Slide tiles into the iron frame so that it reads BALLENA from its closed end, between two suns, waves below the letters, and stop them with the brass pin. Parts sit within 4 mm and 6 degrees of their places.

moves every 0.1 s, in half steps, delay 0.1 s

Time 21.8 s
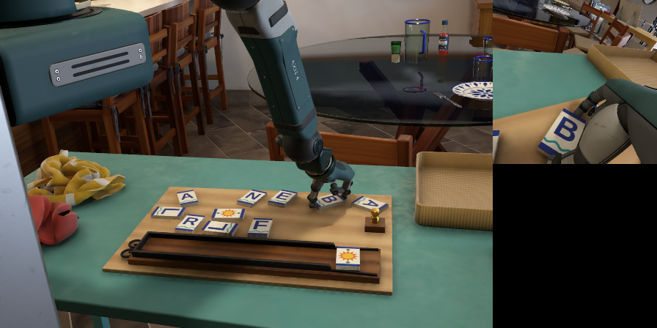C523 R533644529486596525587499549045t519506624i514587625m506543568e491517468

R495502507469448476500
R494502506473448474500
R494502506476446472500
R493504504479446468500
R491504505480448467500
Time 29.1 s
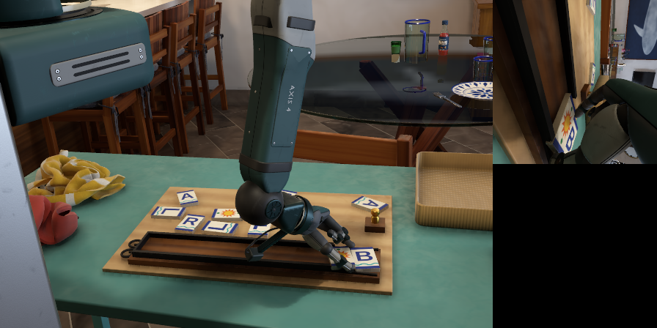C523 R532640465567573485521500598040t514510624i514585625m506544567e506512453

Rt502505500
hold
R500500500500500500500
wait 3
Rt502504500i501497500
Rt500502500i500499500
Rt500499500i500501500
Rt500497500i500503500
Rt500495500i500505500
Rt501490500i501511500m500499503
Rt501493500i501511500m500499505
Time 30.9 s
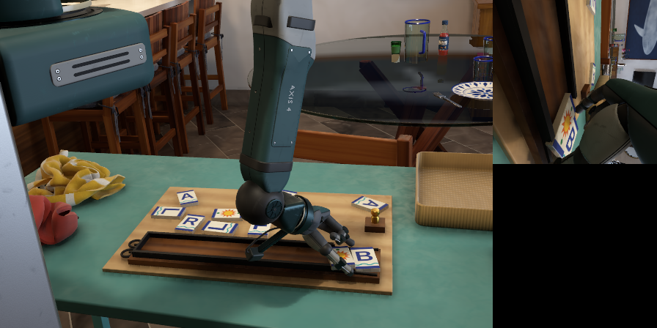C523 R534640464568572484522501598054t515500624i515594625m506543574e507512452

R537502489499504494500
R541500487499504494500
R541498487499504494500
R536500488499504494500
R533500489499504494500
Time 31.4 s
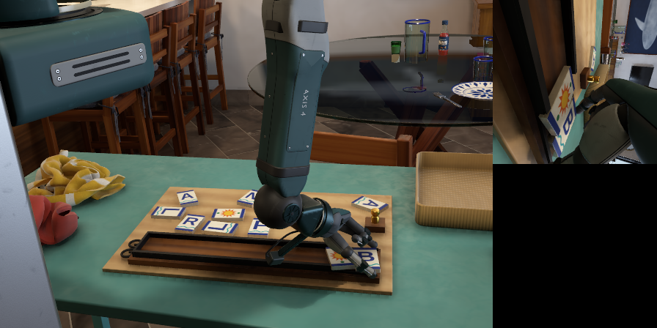C523 R545641461571568481526500597054t515500624i515594625m506543574e509514447

R520498494
R508498498
hold
Rt500504500i500495500
Rt500512500i500486500
Rt500512500
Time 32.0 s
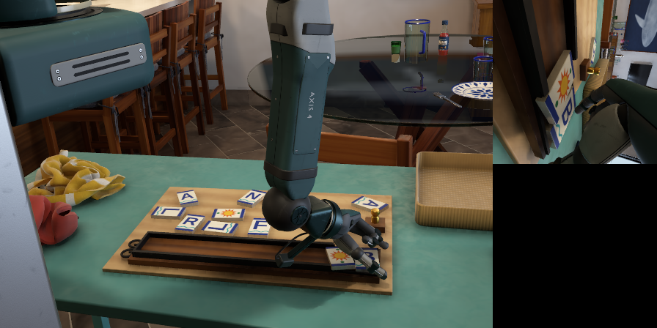C523 R547640461572567480527500596051t515502624i515591625m506543574e510514446

Rt500502500i500497500
Rt500504500i500496500m500500497
Rt500499500i500499500m500501500
Rt500505500i501494500m500500499
Rt500501500i500499500m500500502
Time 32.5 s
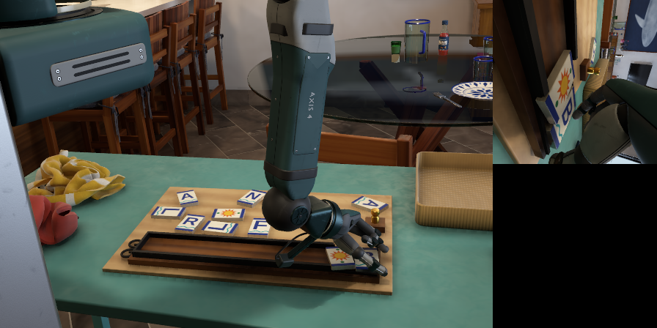C523 R547640461572567480527500596037t515511625i515580625m506544573e510514446

Rt500502500i500498500m500500501
R492500502500498500500t500501500i500502500
R481500503
R473500505500498504500
R470500507501498506500
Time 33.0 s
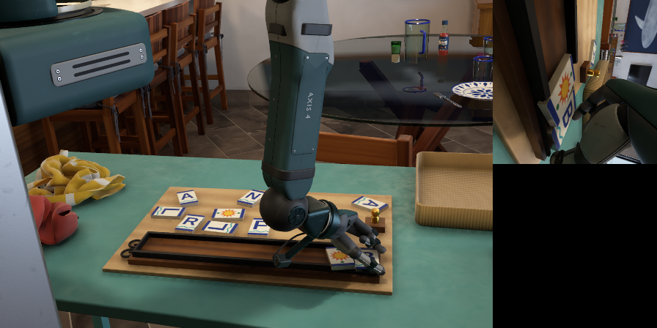C523 R544640461571567481526500597034t515513625i515580625m506544574e509514447

R468500508501498506500
R467502506501498506500
R475504504499498507500
Ri503497501
hold
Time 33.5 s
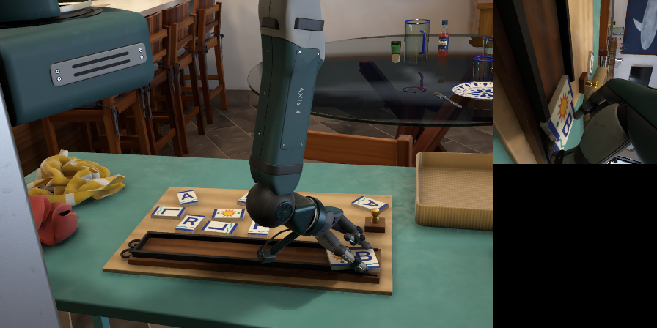C523 R538639463569571483524500597035t515513625i513582625m506544574e508512450

Ri503497501
Rt500499500i504499501
R502504499498500501500
R507498496i505500500
R503484501497500504500t500499500
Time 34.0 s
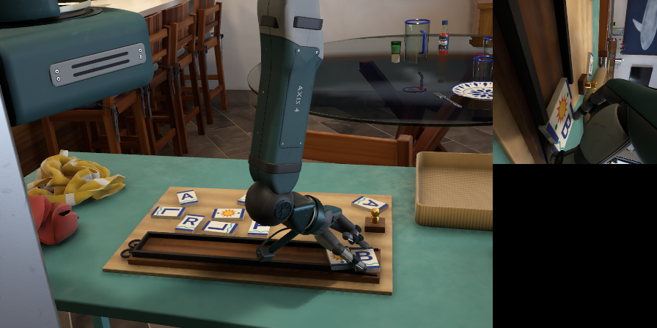C523 R538639463569571483525499597036t515512625i515581626m506544574e508512450

R493470508498498505500
R469470532500494509500i499501500
R442480553503488514500t500497500i498504500
R425490569502486517500
R419496574503484519500i499502500
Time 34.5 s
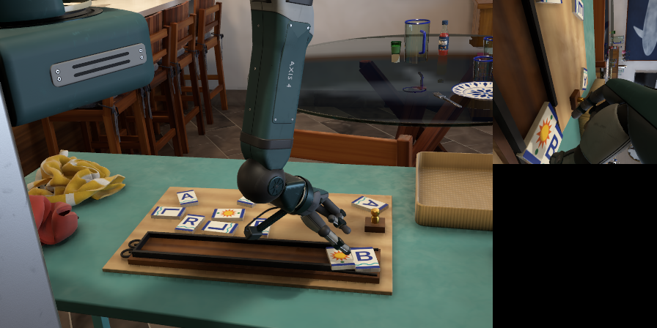C523 R528634473562577488517501598039t515510625i516584626m506544574e503503459

R420498576503484519500
R418498577503484519500t500497500i499502500
R417498578502484517500
R417498578502486517500
R417500578500486518500i500501500
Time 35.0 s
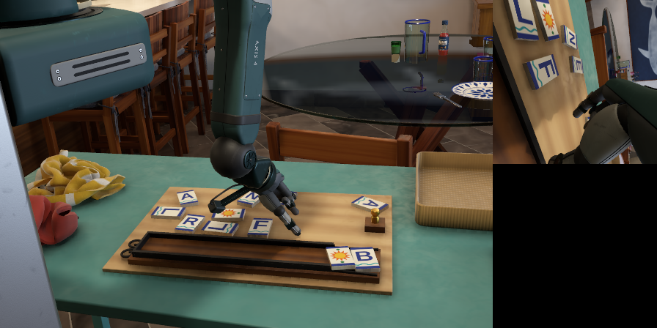C523 R506633493550586498504500600043t515507625i515586626m506544574e488498473

R418500580499486516500t500497500i500503500
R416498581501486515500
R415498579501488515500t500498500
R414500577499490516500
R414500577499490514500t500498500i500503500
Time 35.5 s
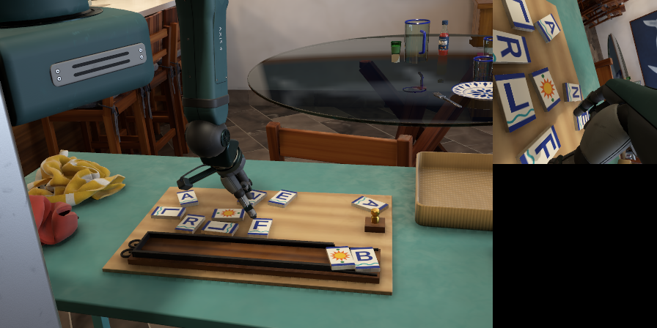C523 R485634513538592502492501600047t515504625i515589626m506544574e471495483

R415498579499490514500
R415498579499492514500t500496500i500504500
R415498579499492514500
R416500576499494512500t500497500
R418504575499494512500
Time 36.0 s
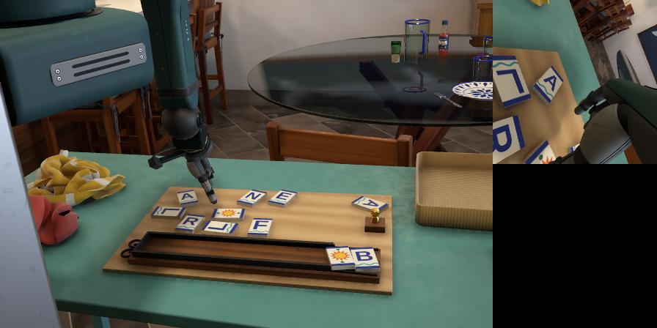C523 R463634534527596503485501599053t515501625i515593626m506544574e454495488

R422510571499496512500
R444522548500498509500
R469532523
R488526507
R496510502
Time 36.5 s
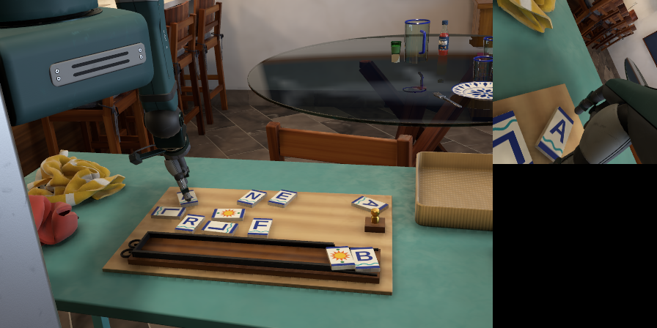C523 R451639545521598503483501599054t515500625i515593626m506544574e446503489

R498502501500500500500
hold
hold
R500512500
R500522500502500499500
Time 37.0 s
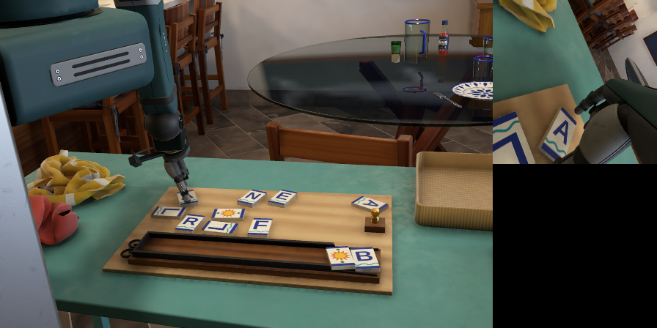C523 R451641545520598503483501599054t515500625i515593626m506544574e446504489

R500524500
R500518500t500505500i500495500
Rt500511500i500489500
R500504500i500502500
Rt501502500i501498500
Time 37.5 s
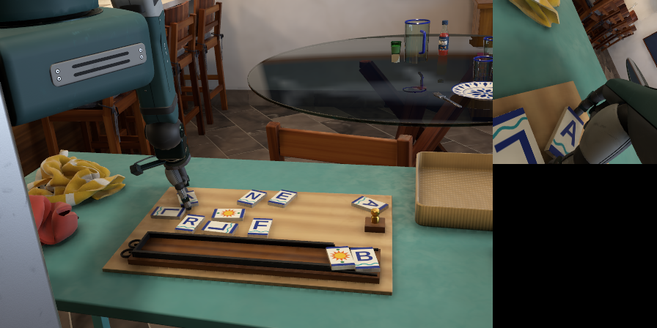C523 R451644545521598504483500598046t515505625i515588626m506544574e446508488

Rt501503500i501497500m500500497
hold
R500504500500498500500i500495500m500500497
R499506498503490492500t500505500m500500497
R498506496505478484500m500500497
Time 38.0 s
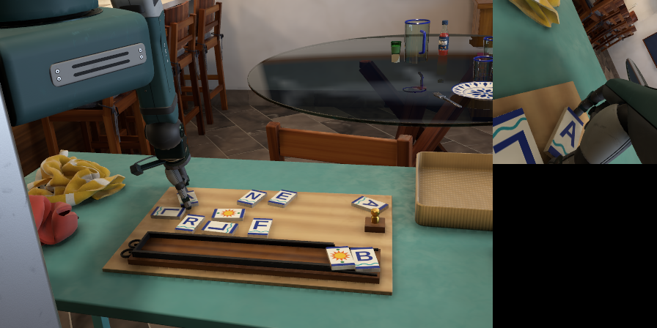C523 R451644545523597505480500598046t516505624i515587625m506544571e446508488

R497506495506470477500i501496500m500500497
R495508496508468473500t497505500
R494508497513466473500t497505500i501495500
R493508495515468472500m500500499
R494510492516470471500
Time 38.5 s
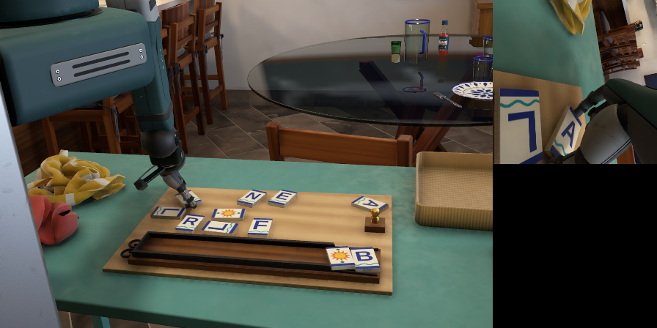C523 R451644545541589522454500589045t514506624i515587625m506544568e444511488

R494510494518470470500
R494508494517474473500
R494508494516480478500
R495504496509488486500
R498496496t502505500
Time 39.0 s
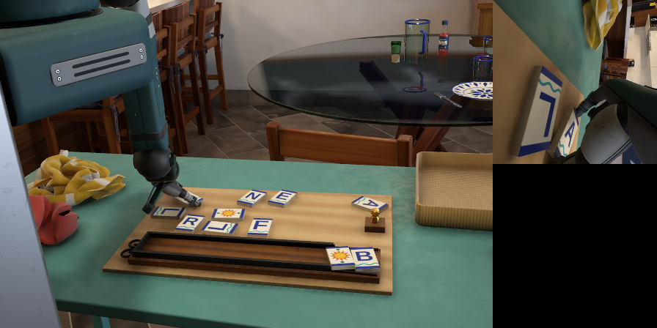C523 R451645544552574542438500578045t514506624i515587625m506544567e443516487

R499478498
R504458495500502500500i500495500
R524450481501506502500
R547454460500510500500
R567472442500514500500
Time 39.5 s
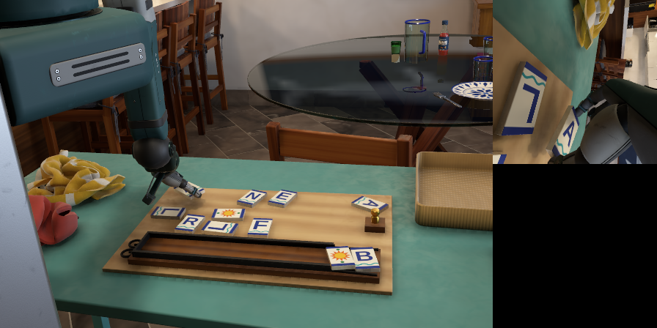C523 R455635540554574540441500581045t515506624i515587625m506544567e446506489

R578490434500518500500
R583500431500520500500
R585500430500522500500
R584500428500522500500
R586500427500524500500
